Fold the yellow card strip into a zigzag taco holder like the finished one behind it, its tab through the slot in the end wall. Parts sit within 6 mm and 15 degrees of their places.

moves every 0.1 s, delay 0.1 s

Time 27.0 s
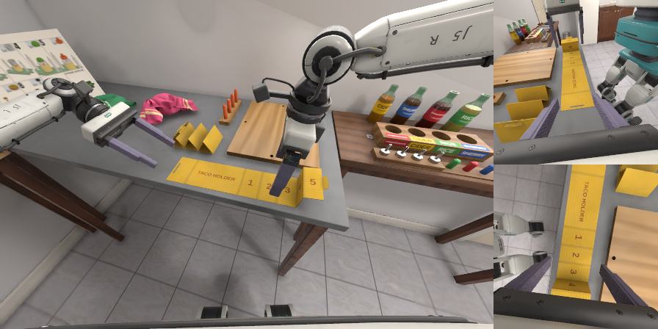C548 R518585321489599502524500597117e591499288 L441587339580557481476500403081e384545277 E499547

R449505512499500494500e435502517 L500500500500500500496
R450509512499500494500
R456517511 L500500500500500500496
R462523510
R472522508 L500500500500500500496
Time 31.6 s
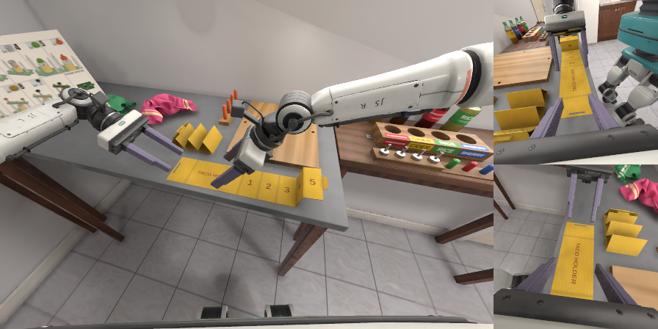C548 R482594329440578515523500597094e589514297 L448592337580557481476500403060e383548276 E499547

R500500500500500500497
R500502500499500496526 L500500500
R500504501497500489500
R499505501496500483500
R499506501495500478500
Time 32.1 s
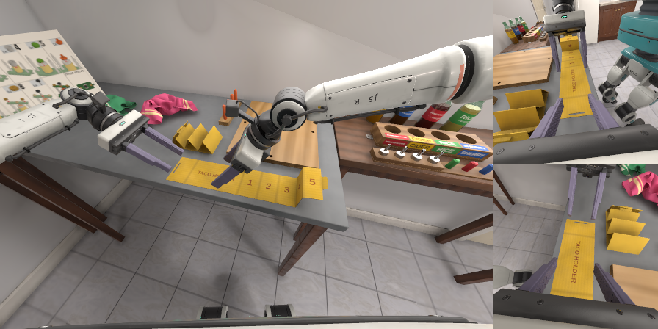C548 R482595329446583513523500597088e585513298 L448592337580557481476500403060e383548276 E499547

R500506501494500476500
R500506501494500475500
R501507500495501477500
R501509500495500480500
R501510500497500486500
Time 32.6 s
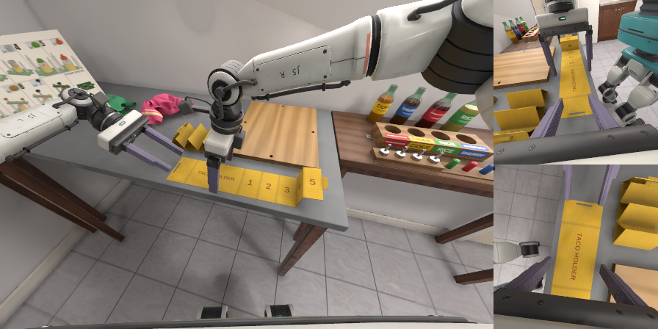C548 R482598330487599503523500597117e557509300 L448592337580557481476500403060e383548276 E499547

R500509500499500494500
R500506500
hold
R500502500500500500500
hold
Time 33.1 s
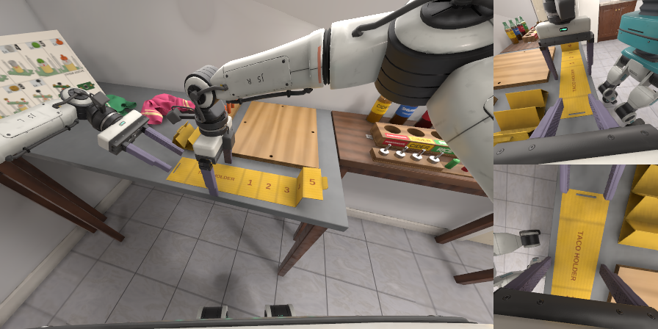C548 R482601330500600500523500597116e547512300 L448592337580557481476500403060e383548276 E499547

hold
hold
R500502500500500500497
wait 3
R500502500500500500497
R500502500500500500497
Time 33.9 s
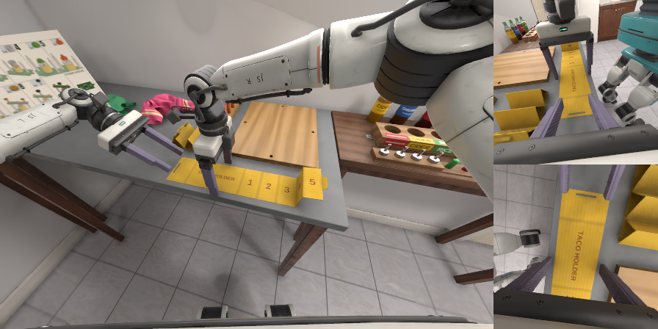C548 R482601330500600500523500597113e547512300 L448592337580557481476500403060e383548276 E499547

hold
R501502500500500500497
hold
R500502500500500500497
hold
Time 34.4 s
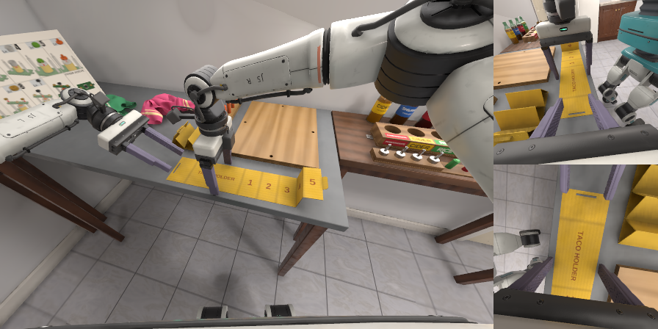C548 R482601330500600500523500597106e547512300 L448592337580557481476500403060e383548276 E499547

R500502500500500500497
hold
R500502500500500500497
hold
R500502500500500500497
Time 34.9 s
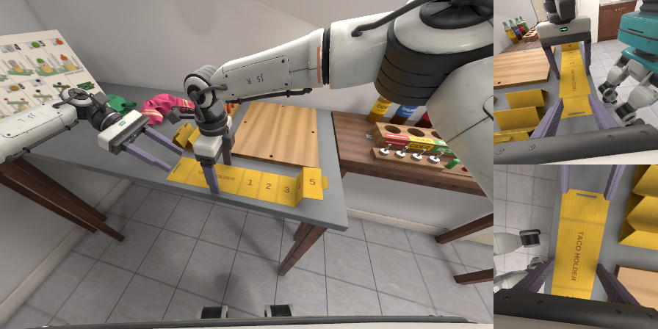C548 R482601330500600500523500597100e547512300 L448592337580557481476500403060e383548276 E499547

hold
R501502500500500500497
R501502501501500504500
R501501501503500510500
R501500501504500516500
R500500501505500520500e546495500
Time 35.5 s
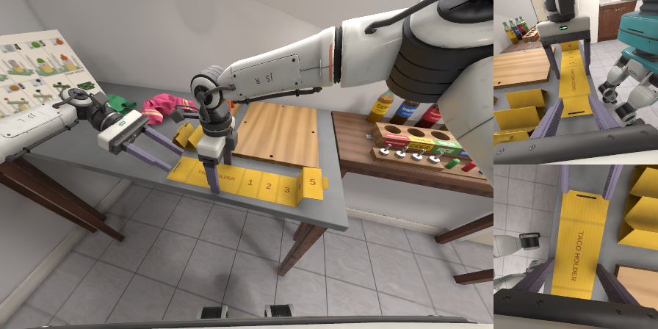C548 R482601330493600502523500597099e553511300 L448592337580557481476500403060e383548276 E499547

R500499501505500522500 L499500501
R500499500505500522500 L496498502
R500494500505500521500 L494496502
R500487499505500520500 L494495502
R500482499504500518500 L493494502
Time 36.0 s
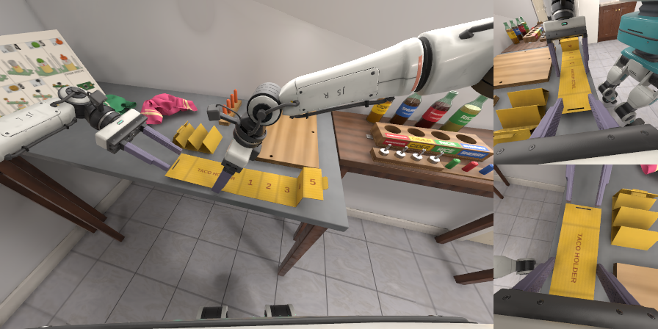C548 R482599330455589511524500597099e578512299 L446591337580557481476500403060e383547276 E499547

R500482500503500513500 L493494502
R500487501502500508500 L493496502
R499494500 L493496503
L494496502
L495497502
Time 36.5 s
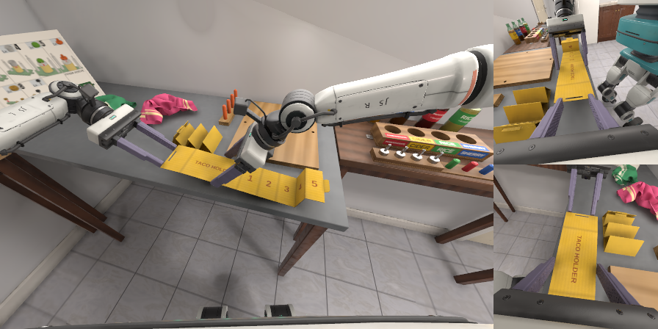C548 R482592330438577515524500597099e590515296 L442588339580557481476500403060e384546277 E499547

L497498501
hold
L500500500
hold
hold
L499507500
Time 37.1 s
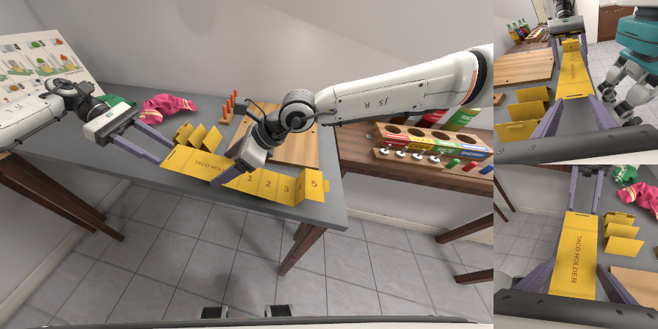C548 R482592330438577515524500597099e590514296 L441587339580557481476500403060e384546277 E499547

L498513500
L504515499
L511513498
L514511497
R501501500 L515508496
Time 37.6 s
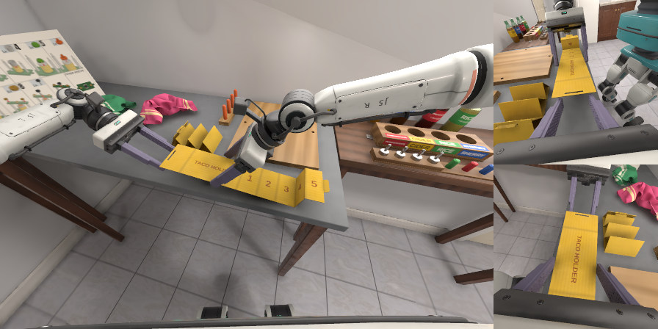C548 R482592330438577515524500597099e590514296 L444593339580557481476500403060e385548277 E499547

R500509500499500496500 L513504496
R500516500498500492500 L510500498
R500517500498500491500 L505496499
R500514500498500492500 L502492500
R501508500 L504490499
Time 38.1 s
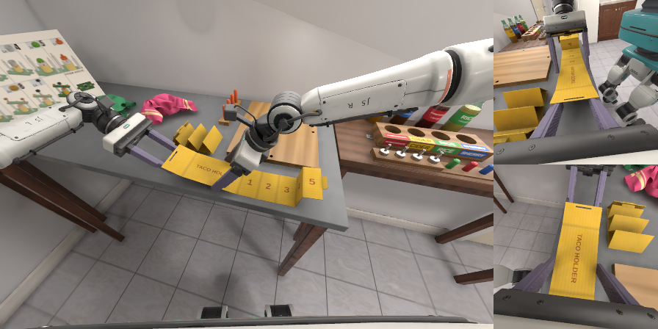C548 R482598330446583513524500597099e585514298 L449594337579557481476500403060e384549276 E499547

R501504500 L508491498
L512492497
L515493497
L515496497
L515499497
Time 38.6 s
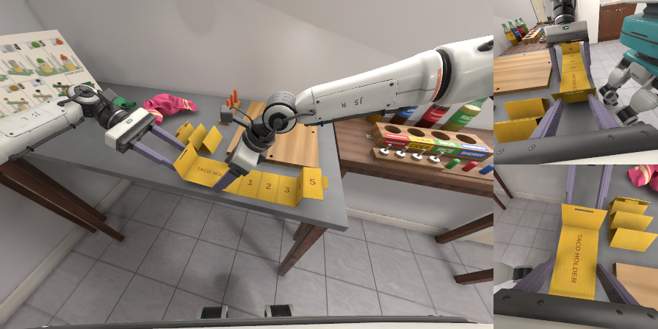C548 R482599330448585512523500597099e583514299 L455589336579558481476500403060e383548276 E499547

R500501500 L512500497
L509501497500500500540
L504501499500500500540
L501501500500500500540
L500501500500500500540
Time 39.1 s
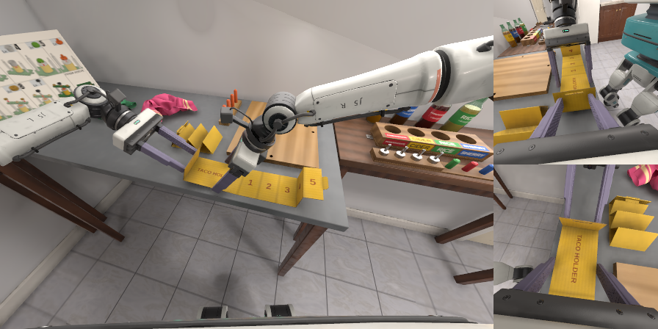C548 R482599330449585512523500597099e583514299 L460589335579558481476500403060e384548276 E499547

L500500500500500500540
L500500500500500500538
hold
hold
hold
hold
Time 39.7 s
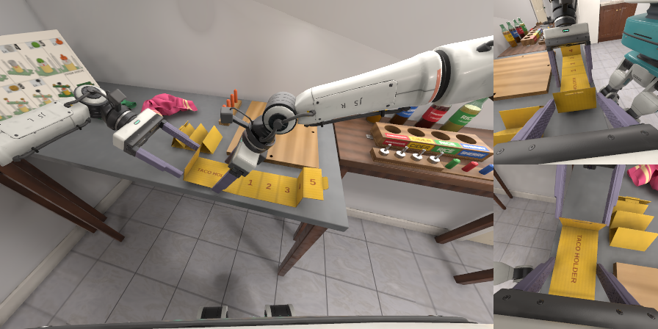C548 R482599330449585512524500597099e583514299 L460589335579558481476500403100e384548276 E499547

hold
hold
L500501500
L502504499
R500500500500500500518 L504508499
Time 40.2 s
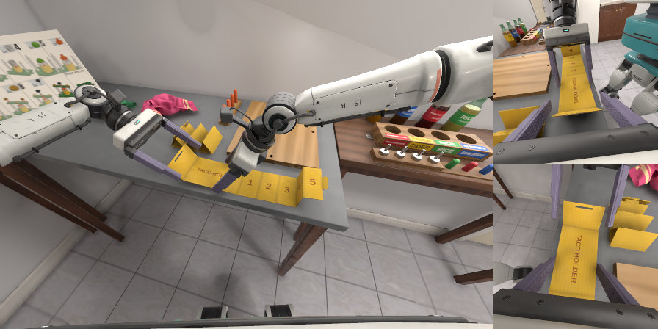C548 R482599330448585512523500597099e583514299 L460590335579558481476500403117e384548276 E499547

L506511499e501500501
L506513499
L506513499
L505513498
L504510499
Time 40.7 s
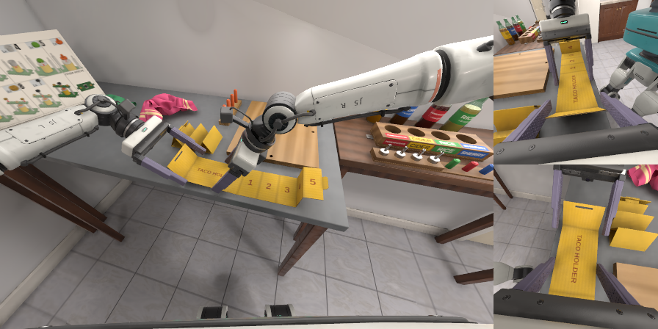C548 R482599330448585512524500597099e583514299 L463596334579558481476500403117e384549277 E499547

L503508499
hold
hold
hold
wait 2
R507486499 L501500500500500500496
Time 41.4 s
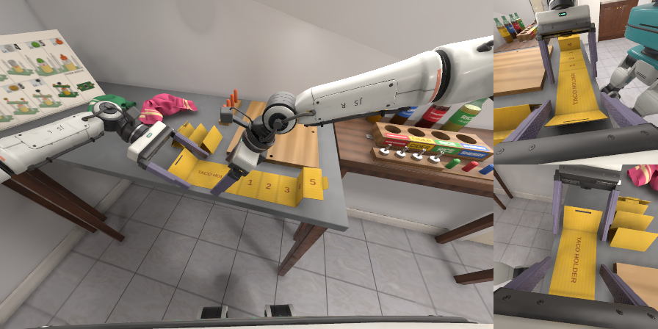C548 R482599330448585512523500597117e583514299 L464599334579558481476500403117e385551277 E499547

R514471497
R524465494501500502500e531485482 L501500500500499500496
R532467492502500506500 L500501500500499500496
R539479490502500513500 L500500500500500500500
R544491489503499518500 L500500500500501500496
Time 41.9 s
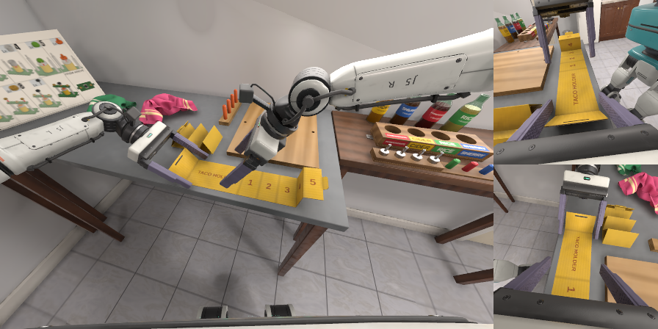C548 R492585327445582514524499597117e597509291 L464599334580558481477500403109e385551276 E499547

R547497488505499519500
R547499488505500519500 L501500500500500500496
R546505488504500518500
R545513490503500515500 L500501500500500500496
R538523492502500508500
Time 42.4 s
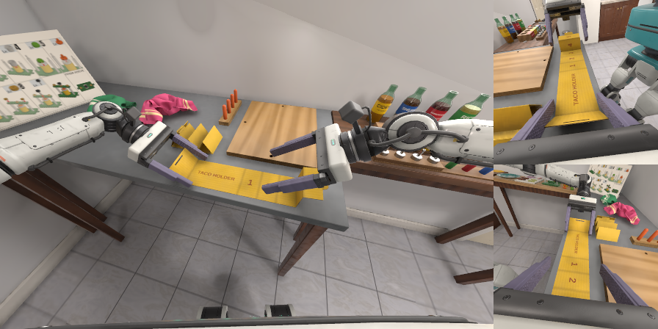C548 R517583321420556520523500597117e631533263 L464599334580557481476500403101e385551277 E499547

R528530493
R513528497
R502522500 L499500500500500500496
R498513501 L499499500499500499500
L500498500499500497500
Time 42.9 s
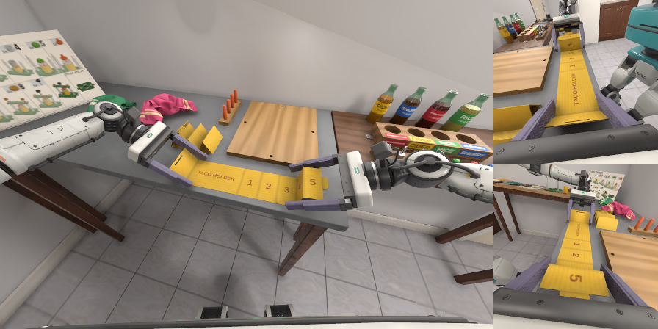C548 R530597318416550521524500597117e635541252 L464599334580557481476500403100e385551277 E499547

L500498500499500497500
L500498500500500497500
L500498500500500498500
hold
hold
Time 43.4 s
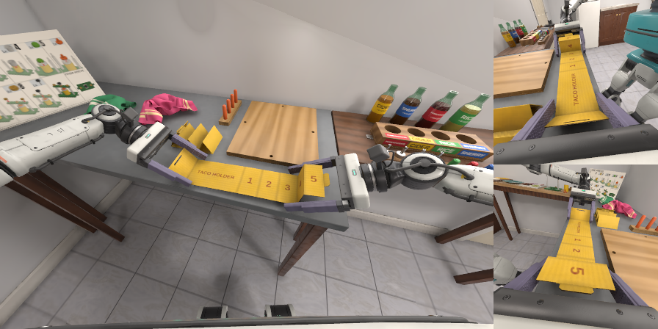C548 R529598318416550520524500597117e635541252 L464598334582553480476500403100e385552276 E499547

hold
R500500500500500500495 L500500500500500500504
hold
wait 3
R500500500500500500495
hold
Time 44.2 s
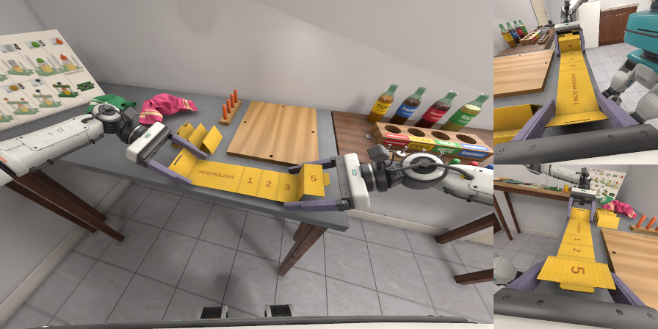C548 R529598318416550520523500597112e635541252 L464598334582553480477500403099e385552276 E499547

R500500500500500500495
hold
R500500500500500500495
hold
R500500500500500500495
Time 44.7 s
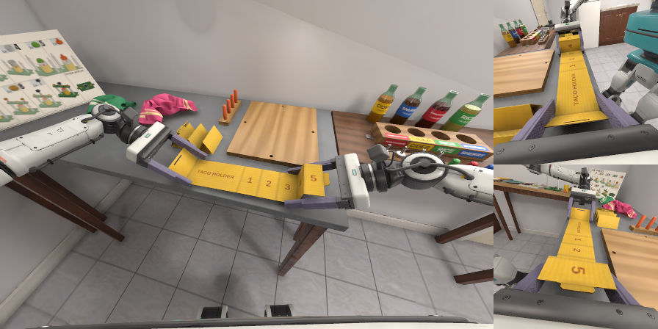C548 R529598318416550520523500597099e635541252 L464598334582553480477500403099e385552276 E499547

hold
hold
R499497500499500496500 L501501500500500501500
R498492500497499489500e496484511 L501502500500500502500e500499500
R497488500495499482500 L501501500501500502500e500498501
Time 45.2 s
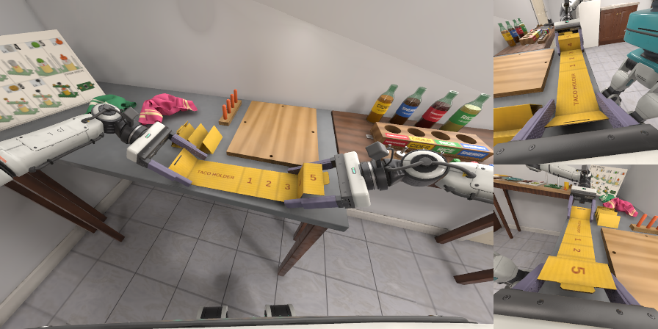C548 R529597318419555520523500597099e635541253 L464598334581555480477500403099e385552276 E499547

R496486500494499477500 L501501500501500502500
R496486500493499474500 L501501500
R495487501493499474500 L500501501500500500500
R493486502493500475500
R491484502494500476500
